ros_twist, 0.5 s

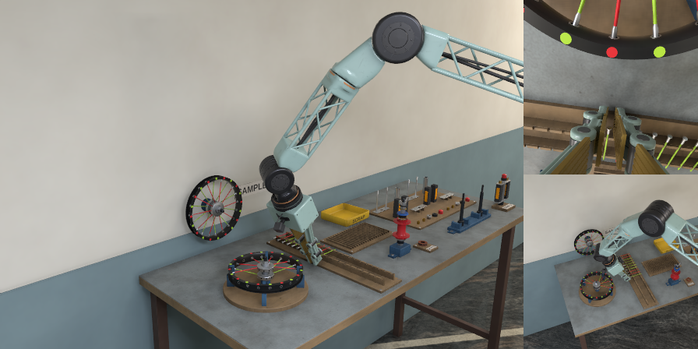R 832 -185 35, -31 -36 -88, 76 -65 0, 10. Base. Camera 802 1319 733, 12 -95 -28, -99 -12 0

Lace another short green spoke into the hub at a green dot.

twist: {linear: {x: -0.001, y: -0.001, z: 0.000}, angular: {x: 0.00, y: 0.00, z: 0.00}}
gripper: {position: 0.000}
cmd_vel: {linear: {x: 0.000, y: 0.000}, angular: {z: 0.000}}
